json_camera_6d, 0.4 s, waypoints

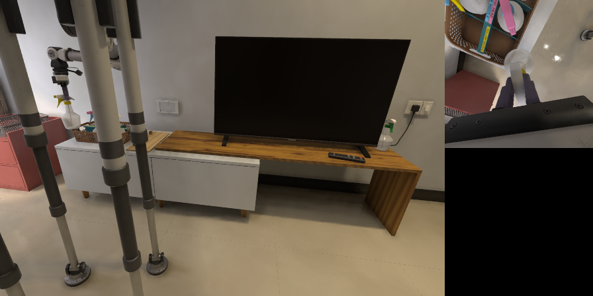R -865 -282 1208, -4 93 37, 50 34 -79, 19. Base. Camera 905, 3 -93 -38
{"arm": {"position": [-0.865, -0.282, 1.208], "rotation": [0.863, -0.156, 0.480, 0.504, 0.339, -0.795], "gripper": 0.019}, "base": [0.000, 0.000, 0.000]}

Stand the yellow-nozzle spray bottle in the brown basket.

{"arm": {"position": [-0.853, -0.311, 1.277], "rotation": [0.863, -0.157, 0.480, 0.503, 0.344, -0.793], "gripper": 0.000}, "base": [0.000, 0.000, 0.000]}
